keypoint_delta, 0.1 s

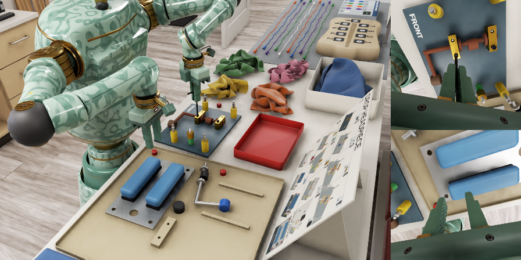R -153 606 830, 1 100 0, -49 1 -87, 30. L -33 619 1082, 0 100 1, 57 1 -82, 4. Base. Camera 737, -3 57 82, 100 6 0

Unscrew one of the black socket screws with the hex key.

R500500500 L501499500486501501510501501 B500500500
